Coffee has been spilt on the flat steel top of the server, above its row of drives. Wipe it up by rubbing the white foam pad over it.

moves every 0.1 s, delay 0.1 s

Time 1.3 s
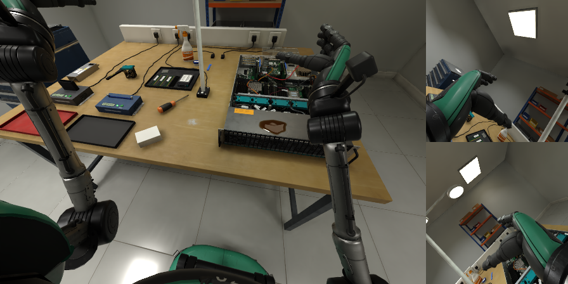C550 R552532347457489589587471539096t515488623i521606624m504606625r487607622l472604602e566602233 L424504358533494594586544472096t515512623i521394624m504394625r487393622l472396602e427596267

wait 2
Li501500500r500511501l500502501
Li502500500m501500500r500542494l502524507
Lm502500500r502563467l506554496
Lr503548448l507560467
Li501500500l504536455
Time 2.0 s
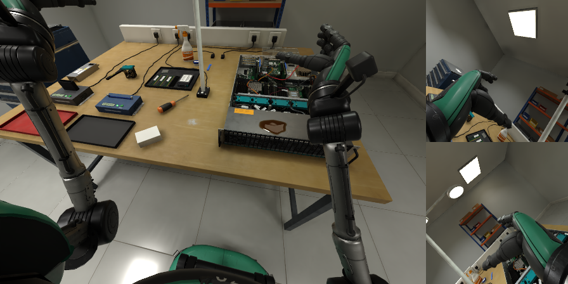C550 R552532347457489589588471539096t515488623i521606624m504606625r487607622l472604602e566602233 L424504358533494594586544472096t515512623i523395624m505394625r489452600l476440604e427596267

Ll501509467
Ll500499488
Lr500500495l501499495
R504495498e510498502 L498509498497502501500l501499497
R511488495e520495504 L495523496493504503500r500500498
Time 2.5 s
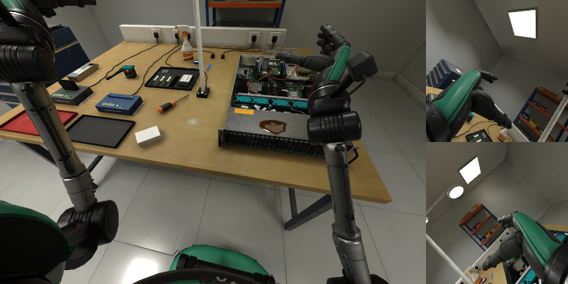C550 R552532347457489589588471539096t515488623i521606624m504606625r487607622l472604602e566601233 L424505358534494594586544472096t515512623i524395624m506394625r490460568l479461561e427596267

R519479492e527492505 L493537494489506504500r500500499l500500499
R525473489e530489506 L491545493486507505500
R525473489 L491549493484508506500
R522477491 L491551493483509506500
R514485494 L491552494484509506500
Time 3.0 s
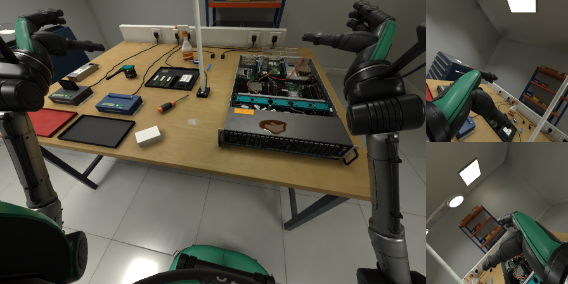C550 R563520342457489589587471539096t515488623i521606624m504606625r487607622l472604602e579597236 L420527355544519588577542452096t515512623i524395624m506394625r490460566l479461560e416598251

R506493497 L491552495484509506500
L491551495484508506500
L491551495483508506500
L492552495483509506500e479484476
L492552496484509506500e480483480
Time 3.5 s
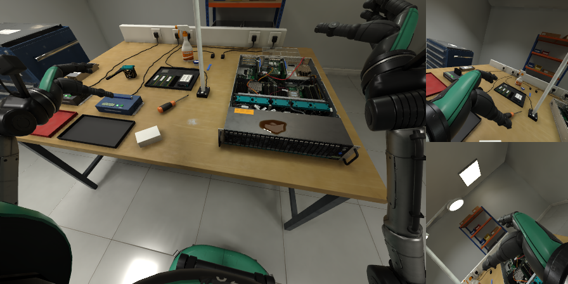C550 R565517341457489589587471539096t515488623i521606624m504606625r487607622l472604602e583595236 L416556352553548570564532430096t515512623i524395624m506394625r490460566l479461560e405593232

L492552496484509506500
L493553497484508506500
L494552497484508506500
L495550498485508505500
L495545497489505504500
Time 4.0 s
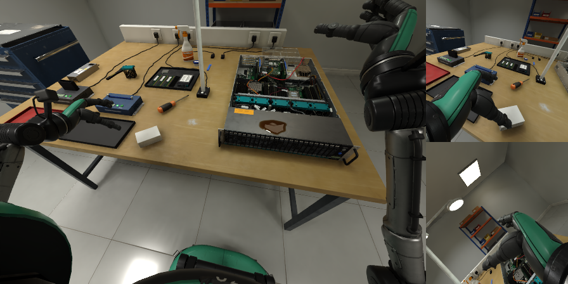C550 R565518341457489589587471539096t515488623i521606624m504606625r487607622l472604602e583595236 L413585349555570544549515414096t515512623i524395624m506394625r490460566l479461560e397586226

L496538497495502502500
L498526497
L499511499
hold
L500499500
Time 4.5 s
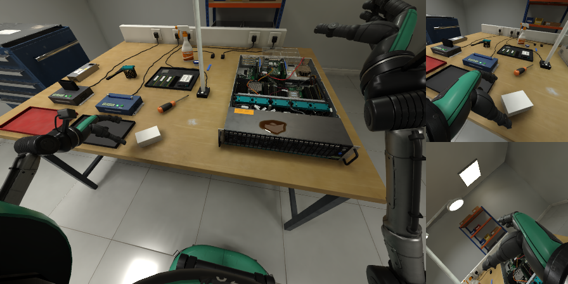C550 R565518341457489589587471539096t515488623i521606624m504606625r487607622l472604602e583595236 L411599348555575537546510412096t515512623i524395624m506394625r490460566l479461560e396585224

Li500502501
L505504504t500494501i500508501m500506500
L513511510t500490501i500507501m500510500
L521520514t500492501i500505500m500505500
L526527517t500498500i500501500
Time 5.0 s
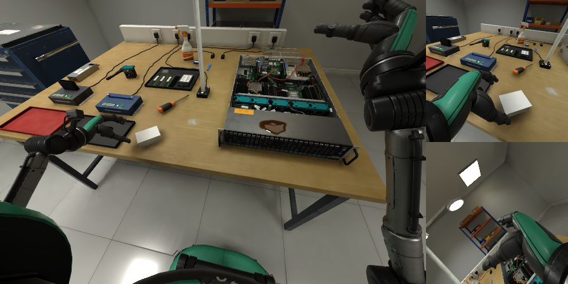C550 R565518341457489589587471539096t515488623i521606624m504606625r487607622l472604602e583595236 L415602351555575537546510412088t515504624i524402626m506401625r490460566l479461560e397586226

L526529517t500494501i500503500m500503500l500500499
L522529515t500499500i500501500m500503500l500499500
L516526511t500496500i500501500
L511521507t500502500l500500501
L506513504t500502500
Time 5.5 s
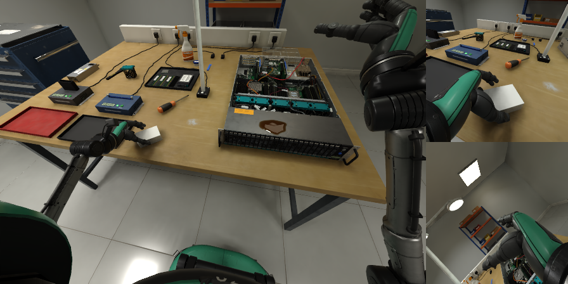C550 R565518341457489589587471539096t515488623i521606624m504606625r487607622l472604602e583595236 L426617358555575537546510412081t515500625i524405626m506404625r490460566l479460560e404592233

hold
hold
Ll500500499
Lt500495500i500505500m500506500
Lt500489500i500511500m500512500
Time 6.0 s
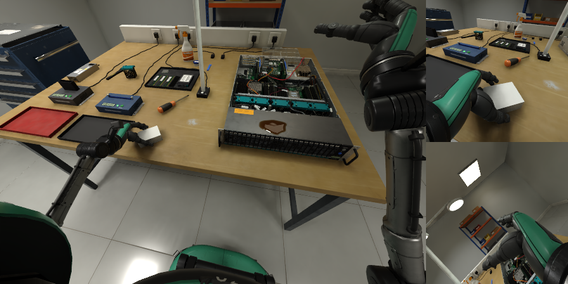C550 R565518341457489589587471539096t515488623i521606624m504606625r487607622l472604602e583595236 L427619359555575537546511412082t515502625i524405626m506404625r490460566l478461560e405593234

Lt500490500i500511500m500512500
Lt500490500i500509500m501505500
Lt500497500i500504500m501505500
Lt500497500i500503500m500504500
hold
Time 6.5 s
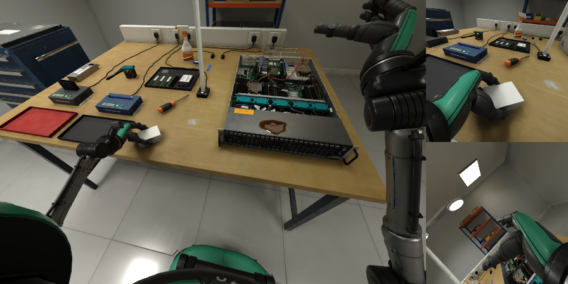C550 R565518341457489589587471539096t515488623i521606624m504606625r487607622l472604602e583595236 L427619359555575537546511412060t515492625i524417626m507417625r490460566l478461559e405593234

hold
Lt500496500
hold
hold
Lt499496500
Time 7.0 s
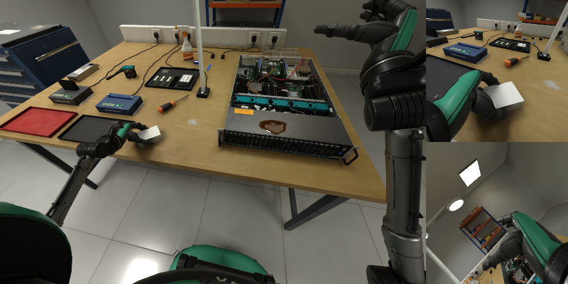C550 R565518341457489589587471539096t515488623i521606624m504606625r487607622l472604602e583595236 L427619359555575537546511412058t516491625i524418626m506418626r490460566l478461559e405593234

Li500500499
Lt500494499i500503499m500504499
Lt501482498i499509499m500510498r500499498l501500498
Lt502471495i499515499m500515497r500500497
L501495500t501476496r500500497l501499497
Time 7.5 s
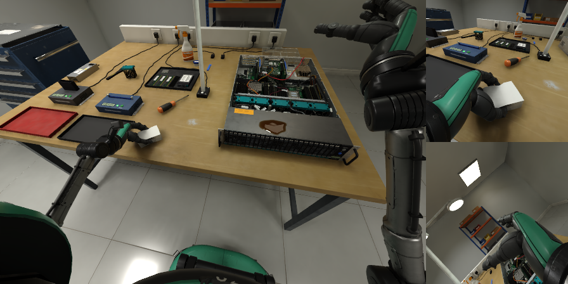C550 R565518341457489589587471539096t515488623i521606624m504606625r487607622l472604602e583595236 L427619359555575537546511412047t516484624i523422625m506423625r490460564l479461558e405593234

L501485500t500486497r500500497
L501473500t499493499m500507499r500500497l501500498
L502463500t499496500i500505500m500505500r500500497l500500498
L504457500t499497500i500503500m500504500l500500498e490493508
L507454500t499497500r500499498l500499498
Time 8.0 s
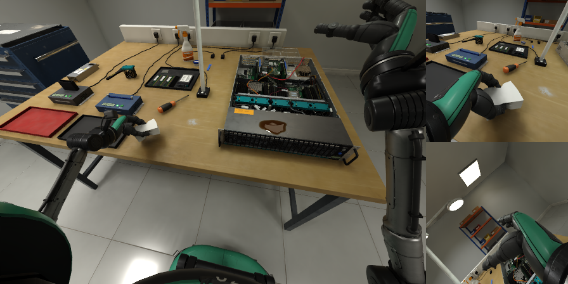C550 R565518341457489589587471539096t515488623i521606624m504606625r487607622l472604602e583595236 L427607359555575538546510412037t516480624i523428625m507428625r490460560l479460554e404592235

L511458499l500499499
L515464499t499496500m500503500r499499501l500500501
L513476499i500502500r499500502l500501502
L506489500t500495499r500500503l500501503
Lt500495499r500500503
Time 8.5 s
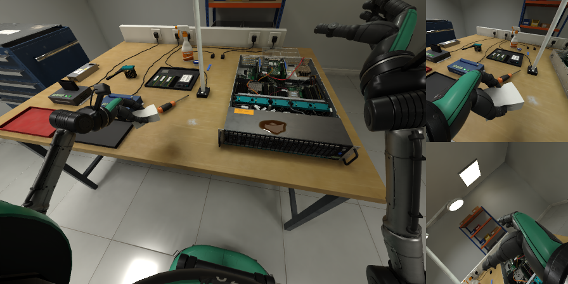C550 R565518341457489589587471539096t515488623i521606624m504606625r487607622l472604602e583595236 L433589358554575538547511412043t515484625i524427626m507427626r490459560l478460555e401590240

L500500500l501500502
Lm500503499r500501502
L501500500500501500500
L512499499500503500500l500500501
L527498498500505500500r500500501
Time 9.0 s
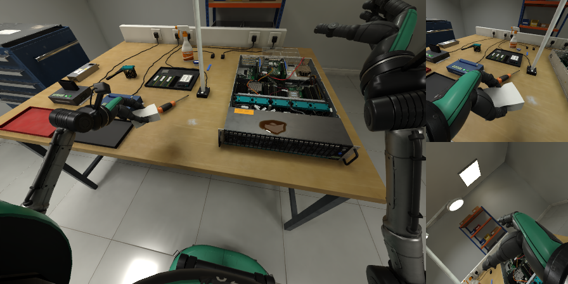C550 R565518341457489589587471539096t515488623i521606624m504606625r487607622l472604602e583595236 L433589358555575537546511412044t515486625i524426626m507427626r490460564l479460557e401590241

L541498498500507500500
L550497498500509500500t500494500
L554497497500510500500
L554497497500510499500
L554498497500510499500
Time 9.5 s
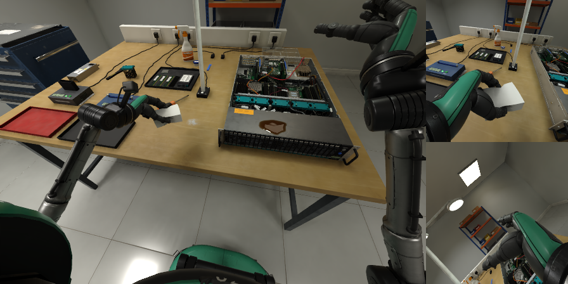C550 R565518341457489589587471539096t515488623i521606624m504606625r487607622l472604602e583595236 L457588357559575529532511406045t515486625i524426626m507427626r490460565l479460558e404592247

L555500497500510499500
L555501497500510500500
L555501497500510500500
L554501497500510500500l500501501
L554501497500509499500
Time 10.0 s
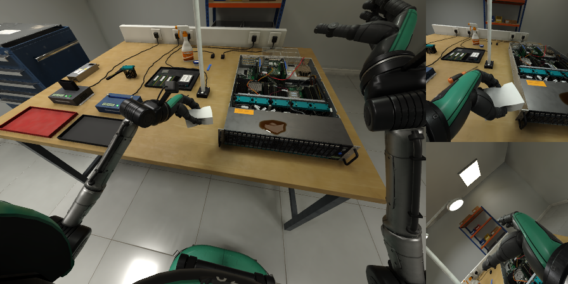C550 R565518341457489589587471539096t515488623i521606624m504606625r487607622l472604602e583595236 L486589355564575518515510402045t515486625i524426626m507427626r490460565l479460558e414595258

L554501497500509499500
L554502497500510500500
L553504497500510500500
L551507497501509499500
L543512497501506499500
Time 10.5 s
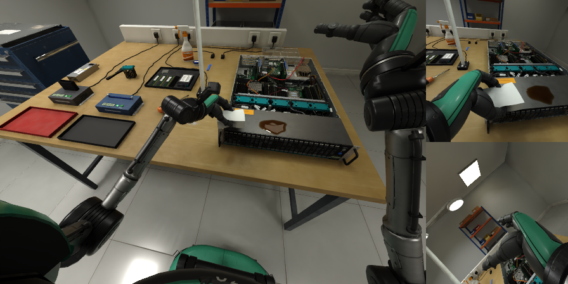C550 R565518341457489589587471539096t515488623i521606624m504606625r487607622l472604602e583595236 L514591353566575506498510401045t515486625i524426626m507427626r490460565l478461559e428596268

L534515498
L525515498500501500500
L518511499
L510506499
L503503500
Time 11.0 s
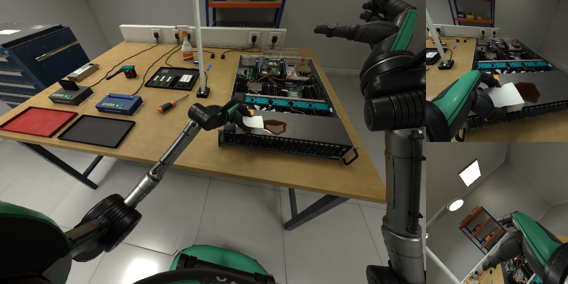C550 R565518341457489589587471539096t515488623i521606624m504606625r487607622l472604602e583595236 L529597352566575503493510401045t515486625i524426626m507427626r490460565l478461559e439597270

hold
hold
L512501498e506499503
L524502497e509497508
L532502495e509493514
